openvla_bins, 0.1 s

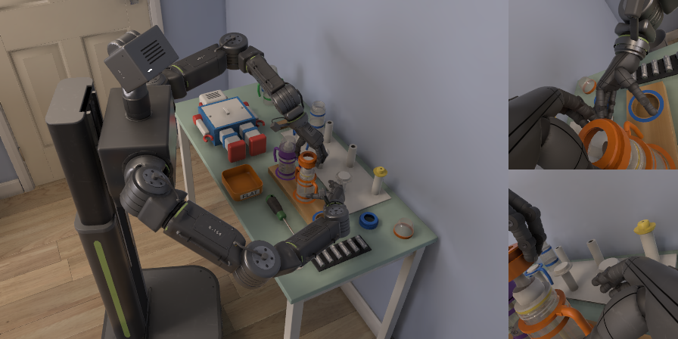R 205 62 1489, -54 -18 82, 81 -39 44, 80, tips 13 -7 104, 18 85 105, 3 85 105, -11 86 102, -24 84 88. L 168 -33 1472, -1 74 67, -87 -34 36, 54, tips 12 -3 104, 20 -69 106, 5 -70 105, -9 -35 47, -18 -35 43. Base. Camera 1147, 0 -74 -67

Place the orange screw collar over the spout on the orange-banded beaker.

128 128 128 128 128 128 254 128 128 128 128 128 128 128 128 128 128 128 128 128 128 128 128 128 128 128 128 128 125 128 128 128 128 128 128 128 128 128 128 128 128 128 128 128 128 128 128
